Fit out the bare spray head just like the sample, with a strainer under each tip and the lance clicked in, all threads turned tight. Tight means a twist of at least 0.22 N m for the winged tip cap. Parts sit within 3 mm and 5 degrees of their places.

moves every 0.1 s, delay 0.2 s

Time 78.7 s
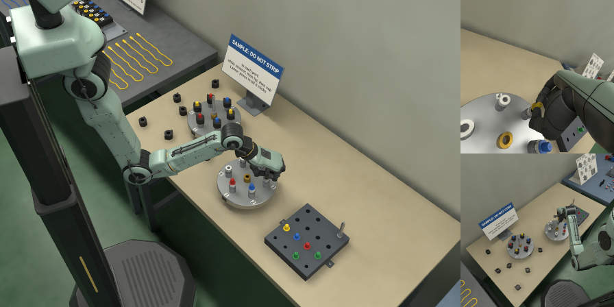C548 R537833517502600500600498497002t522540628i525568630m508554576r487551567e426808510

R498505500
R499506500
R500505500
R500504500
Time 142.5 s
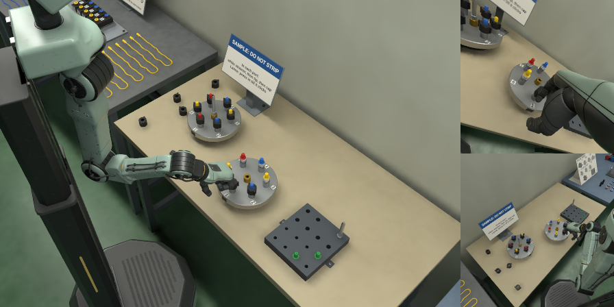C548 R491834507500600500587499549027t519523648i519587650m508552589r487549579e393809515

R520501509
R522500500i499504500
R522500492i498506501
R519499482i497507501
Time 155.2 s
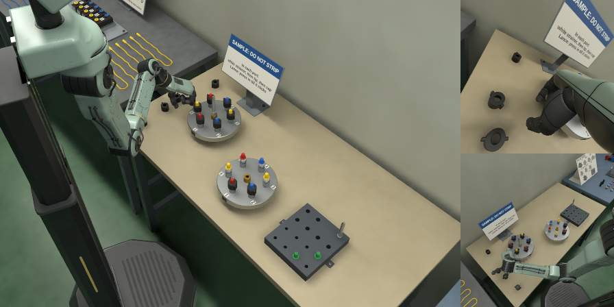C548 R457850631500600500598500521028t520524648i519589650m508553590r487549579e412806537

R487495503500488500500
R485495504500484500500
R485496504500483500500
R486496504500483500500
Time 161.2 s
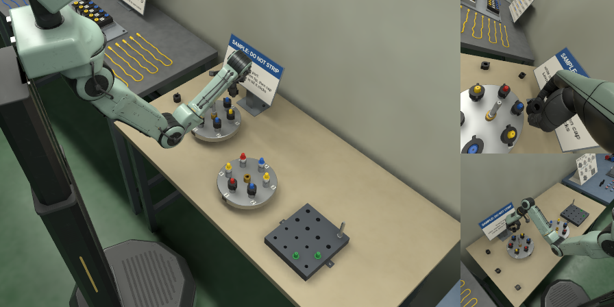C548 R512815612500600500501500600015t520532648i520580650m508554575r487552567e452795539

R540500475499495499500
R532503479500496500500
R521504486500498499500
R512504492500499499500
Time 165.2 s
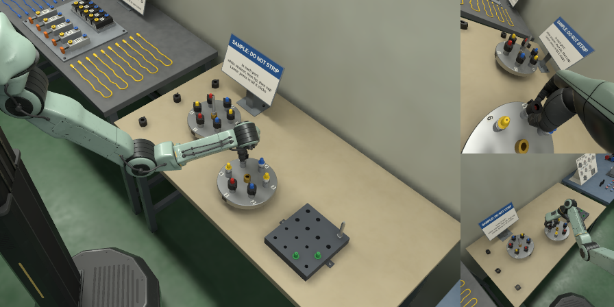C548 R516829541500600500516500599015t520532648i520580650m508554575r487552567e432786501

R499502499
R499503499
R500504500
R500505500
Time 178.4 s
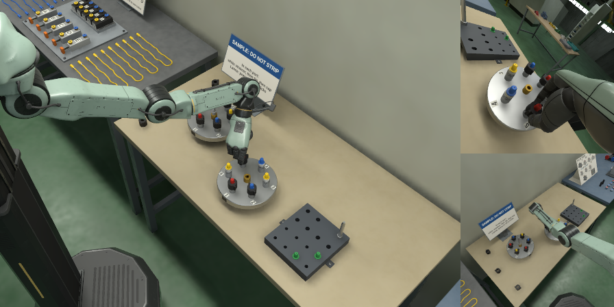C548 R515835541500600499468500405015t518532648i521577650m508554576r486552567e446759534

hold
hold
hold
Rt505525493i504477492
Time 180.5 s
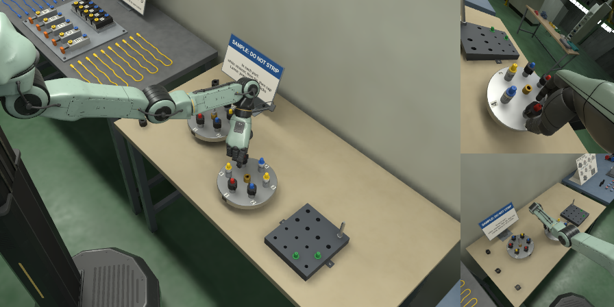C548 R515835541500600500468500405032t519521649i519591650m508553589r487548579e446759534

hold
hold
R499499499
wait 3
R501500500500491500500
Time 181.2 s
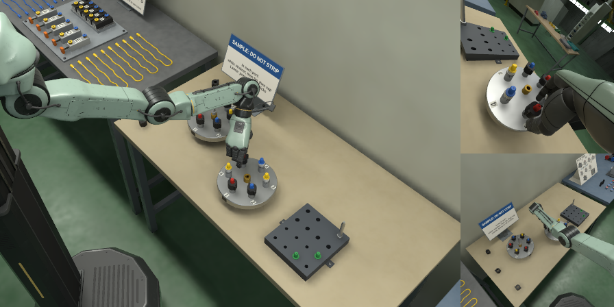C548 R515834541501600500468500405032t519521649i519591650m508553590r487548579e445760534

R501500499500483500500
R500500499500480500500
R500499499500480500500
R500500499500479500500
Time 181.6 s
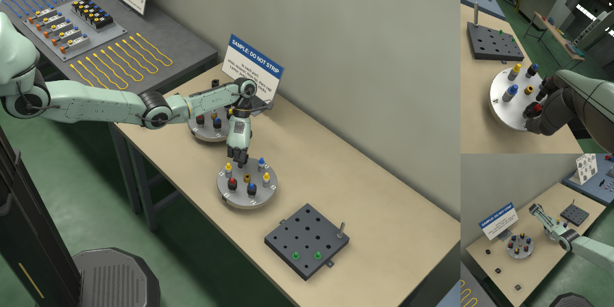C548 R515835541500600500481500402032t519521649i519591650m508553590r487548579e441767532

R501500499500474500500
R501500500499469499500
R500500500500466499500
R500501500500463500500
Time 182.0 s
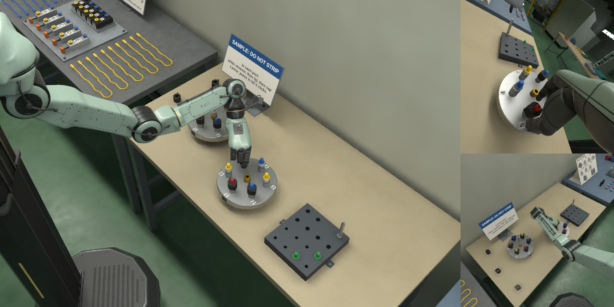C548 R516834540499600500516501401032t519521649i519591650m508553590r487548579e431779529

R500501499500461500500
R500501499500462499500
R500500500501462499500
R500500501501462499500
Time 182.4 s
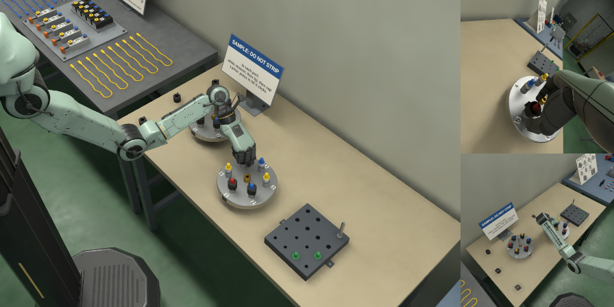C548 R516834540499600500566500425032t519521649i519591650m508553590r487548579e418792521

R500500500501465499500
R500501500501466500500
R501501500501466500500
R501500500501467500500
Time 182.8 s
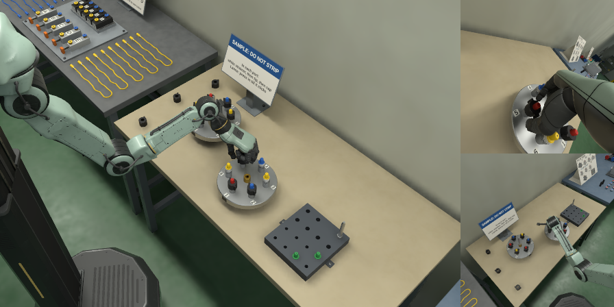C548 R516834540500600499596500473032t519521649i519591650m508553590r487548579e409799512

R501500500501467500500
R500501500501467500500
R500501500501468501500
R501500501501468501500
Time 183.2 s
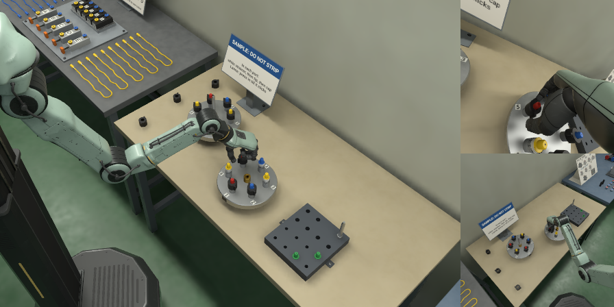C548 R516834541500600499597500524032t519521649i519591650m508553590r487548579e408801506

R501500501501466501500
R500500500501465501500
R501500500501465501500
R501500500501464501500
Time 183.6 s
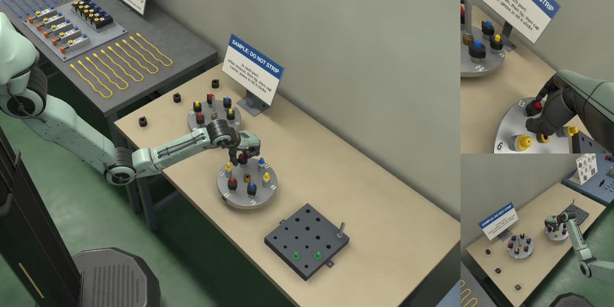C548 R516834541501600499573500569032t519521649i519591650m508553590r487548579e415798502

R500499500501463501500
R500499500501472502500
R500499500501488502500
R499499500500497501500
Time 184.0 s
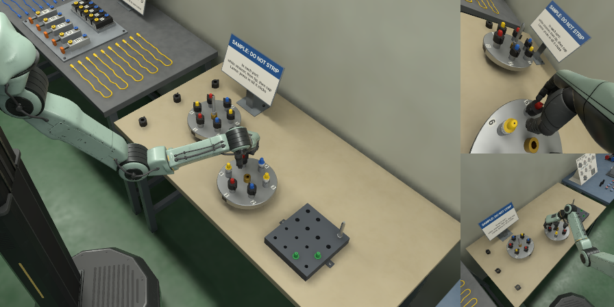C548 R516834541501600499525500597032t519521649i519591650m508553590r487548579e428790501

hold
Ri500499500
Rt500504500i500495500
Rt500508500i500492500
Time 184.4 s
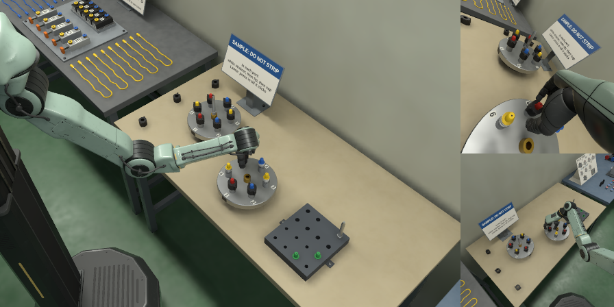C548 R516834541500600500514500599032t519521649i519591650m508553590r487548579e432787501

Rt500510500i501489500
Rt500511500i501489500
Rt500511500i500498500
Rt500501499i501494498
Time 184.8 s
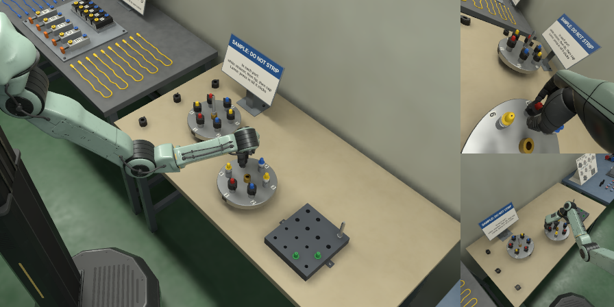C548 R516834541500600500514500599021t520528649i520584650m508553590r487548579e432787501

Rt501509497i503484496m500500497r500500498
Rt502519493i505473491m500499496r500500496
Rt502525491i505468489
Rm500500496r500500496
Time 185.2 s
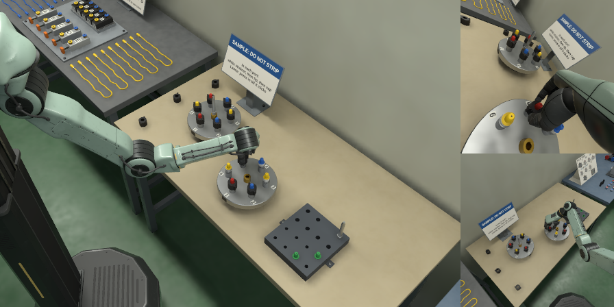C548 R516834541500600500514500599015t520534648i520582650m508553589r487548579e432787501

R500499499500507500500t503526491i505469489m500500496r500500497
R500499499500518500500m500500496r500500497
R500499498500524500500m500500496r500501497
R500499498500526500500
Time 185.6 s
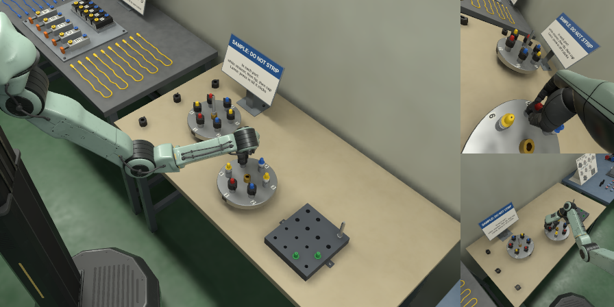C548 R516834541500600500519500598013t519534648i520580650m508553584r487548574e431788501

R500499498500527499500t505526491m500500496r500501497
R500499498499526499500
R500499498499526500500t506526491m500501497r500501497
R500499498500526500500
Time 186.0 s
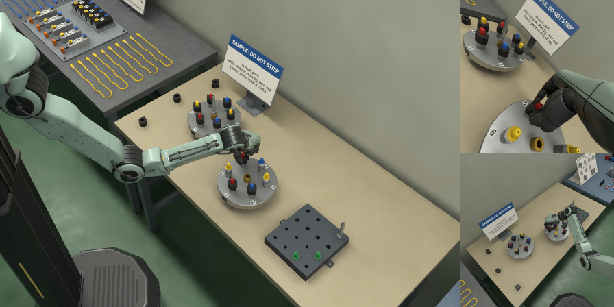C548 R516834541500600500554500584012t518535648i523580650m508553579r487549571e421795501

R500499498500526499500
R500499498499527499500m500501499r500502499
R500499499499527500500
R500499499499526500500
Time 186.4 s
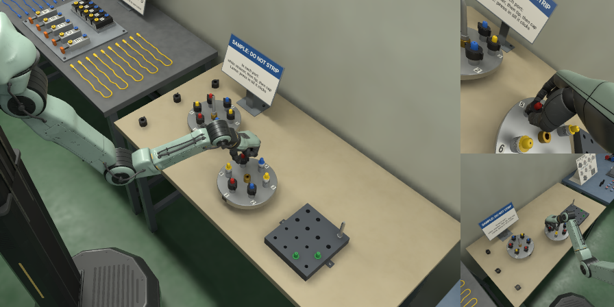C548 R516834541500600501582500557013t520535648i523580650m508553576r487550568e412799503

R500499498499526500500
R500499498500526500500
R500499498500526499500
R500499498499526500500
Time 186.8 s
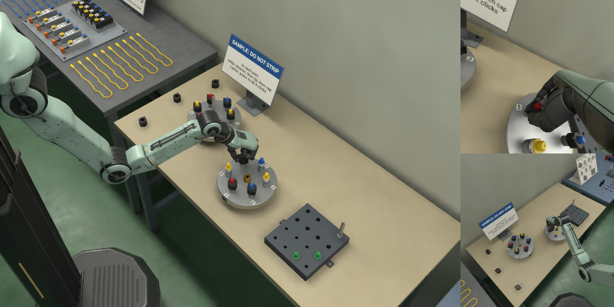C548 R516834541500600500598500520014t521534648i523580650m508554576r487552567e408801506

R500499498499526500500
R500499498499526500500
R500499498499526500500
R500499498499526500500
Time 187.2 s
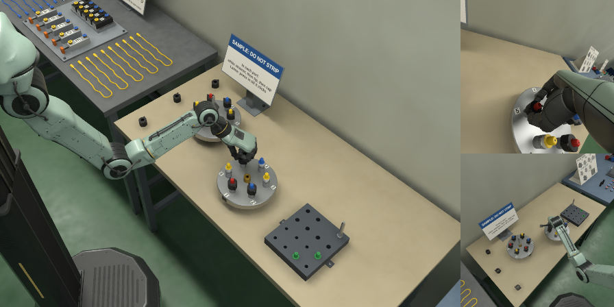C548 R516834541500600501598500480014t522533648i523579650m508554576r487552567e408800511

R500499498500526501500t503528491i502472490
R500499498500526501500
R500499498499525500500
R499499498499526500500
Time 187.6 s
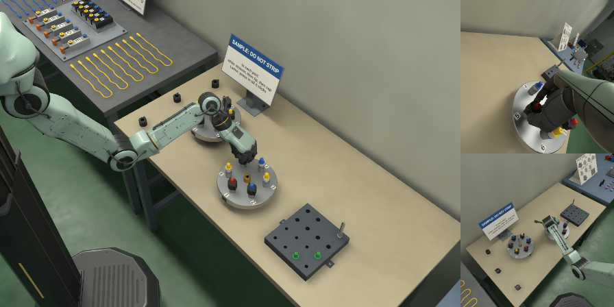C548 R516834541500600501582500443014t522533648i522578650m508554576r487552567e413796517

R499499498499526501500
R500499498500526501500t503530490i505473490
R499499498500526501500
R499499498499526501500
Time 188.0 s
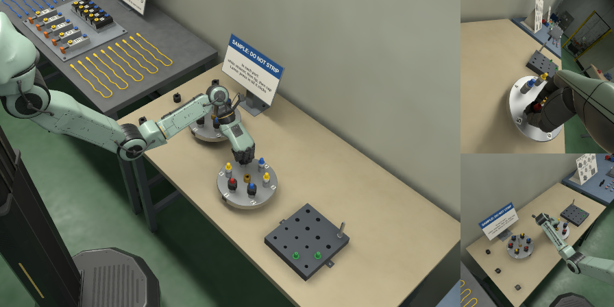C548 R516834541501600500554500416015t522532648i520577650m508554576r487552567e421790523

R500499498499526501500
R500499498500526501500
R499499497500526501500
R499499497500525501500
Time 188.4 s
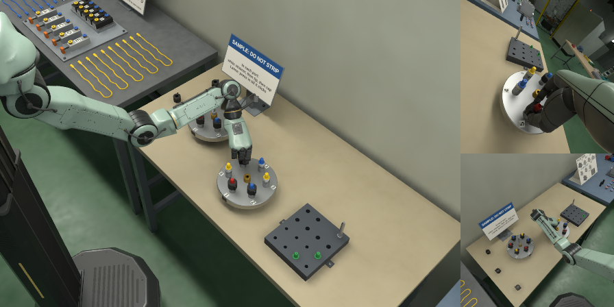C548 R516835541501600500517499401015t520532648i522577650m508554576r487552567e431780529

R499499497500523501500
R499499497501520501500
R499499498501517501500t510530490
R498499498
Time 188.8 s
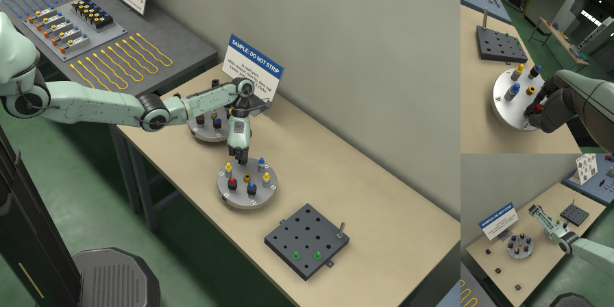C548 R516835541501600499480499402014t517532648i523577650m508554576r487552567e442766533

R498499498500503501500
Rt513530490i502475491
hold
R499499499500500500500
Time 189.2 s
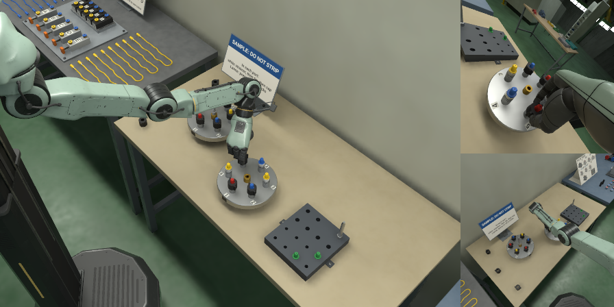C548 R516835541501600499466500406014t515532648i523576650m508554576r487552567e447757534

hold
R499499499
Rt513531490i504476491
Rt511525493i503480494
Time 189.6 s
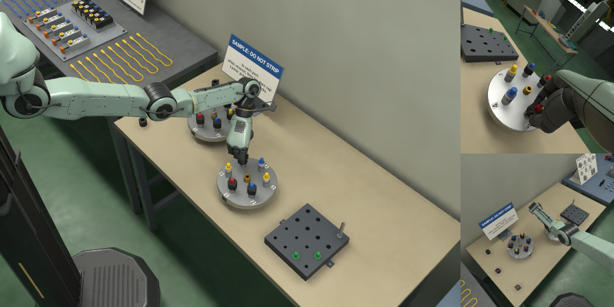C548 R516835541502600499466499406015t516532648i521577650m508554576r487552567e447757534

Rt504509498i501492498
Rt500499500i499500500
Ri500501500
Rt501500500
Rt501500500i500501500
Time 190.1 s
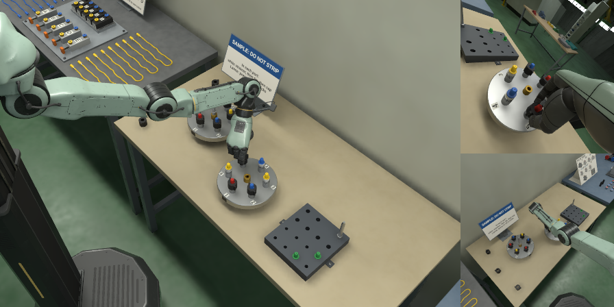C548 R516834541501600499466499406017t515529648i520577650m508554576r487552567e447757534

Rt501499500i499503500
Rt502495500i499507500m500499503r500499503
Rt504492500i499510500m500499507r500498506
Ri499509500r500499506
Rt502497500m500500507r500499507
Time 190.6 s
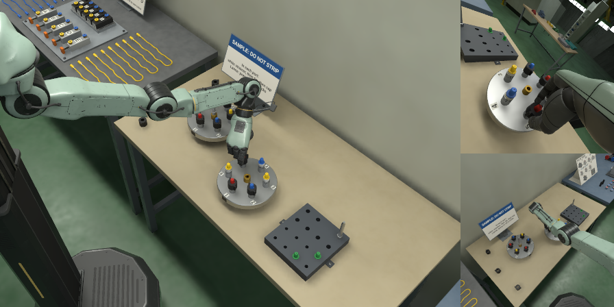C548 R516834541501600499466499406021t516527648i520581650m508554576r487552568e447757534

Rm500500507r500499506
Ri500501500r500498505
hold
Rm499500502r500499502
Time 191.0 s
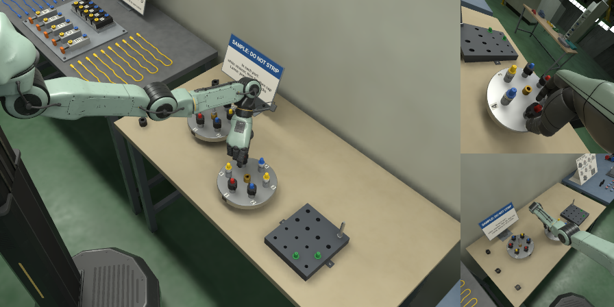C548 R516834541501600499466499406031t519521648i519590650m508553586r487550576e447757534

hold
hold
R500500500501492501500
R500500500501484501500
R499501499500481500500
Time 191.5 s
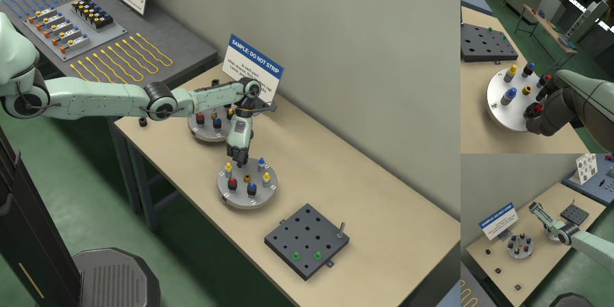C548 R516834541501600499467500405032t519521648i519591650m508553589r487548580e447757534

R499500499500481500500
R499500500500479500500
R500500500500474500500
R500501499499470499500
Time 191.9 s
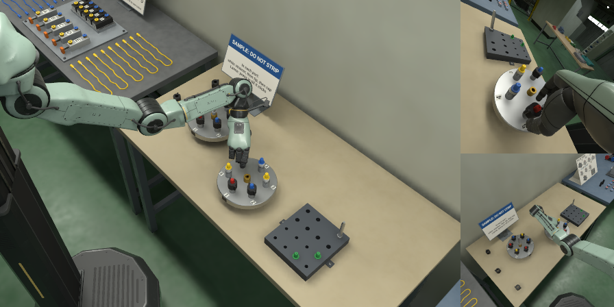C548 R516834541500600500496500400032t519521648i519591650m508553589r487548580e438771531

R499500499499475499500
R499500499500488500500
R500500500500497500500
hold
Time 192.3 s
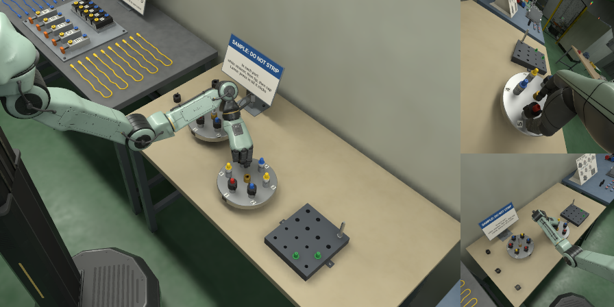C548 R516834540500600500533500406032t519521648i519591650m508553589r487548580e427784527

hold
hold
Rt500501500i500498500
Rt500505500i500494500
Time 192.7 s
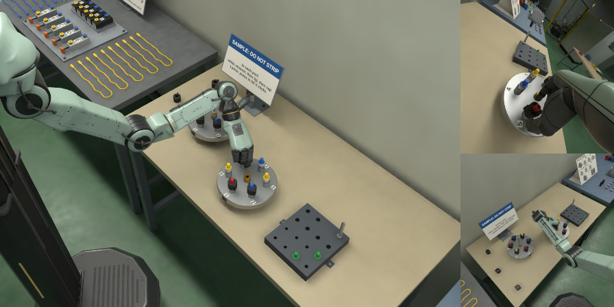C548 R516834540500600500534500406032t519521648i519591650m508553589r487548580e426784527

Rt500508500i500491500
Rt500510500i501489500
Rt500510500i501489500
Rt500497500i501494500
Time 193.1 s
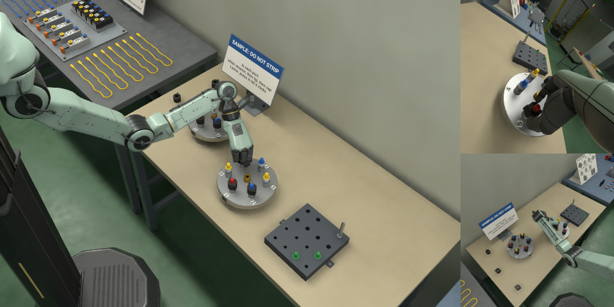C548 R516834540500600500534500406023t519527648i520585650m508553589r487548580e426784527

Ri500494500
Rt501510498i501490497m500500499r500500499
Rt502524495i503480493m501500496r500500496
Rt503533490i505472488
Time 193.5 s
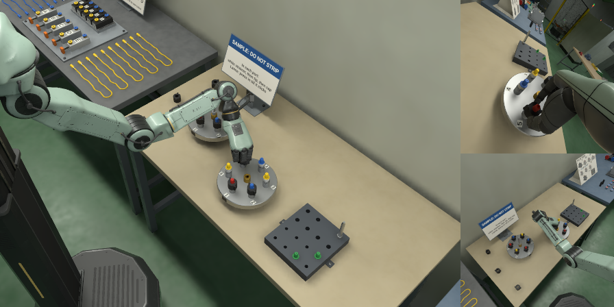C548 R516834540500600500534500406020t519526649i521576651m507553589r487548580e426784527

R500500501500501500500m500500496r500500496
R500500500500510500500t502532490i505471488m500500496r500500497
R500500500500520500500m500500496r500500497
R500500500500525500500t504531490m500500496r500500497
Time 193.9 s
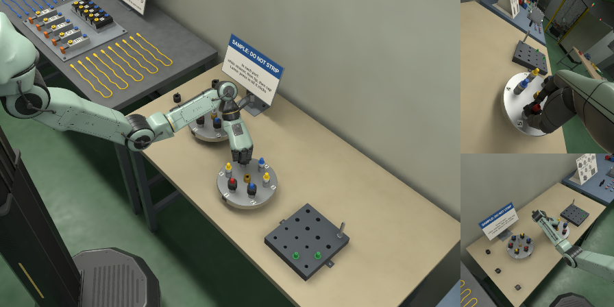C548 R516834540500600500531500405015t519530648i521575650m508553585r487548575e427784527

R499500500500526500500t507531491i505472489m500500496r500501497
R499500500500525500500t511531491r500501497
R499500500500524501500t513530491m500500497r500501497
R498499500501521501500t515531491m500500497r500501497
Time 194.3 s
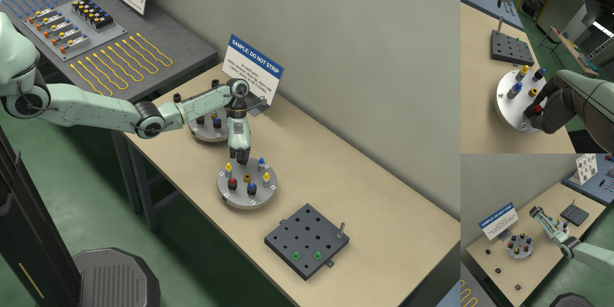C548 R516834540501600499494500400014t511531648i522574650m508553580r487549571e436774531

R498499500501516500500
R499499501500510500500t517531491i504473489m500501498r500502499
R500499500500505500500
Rt518531491r500501499
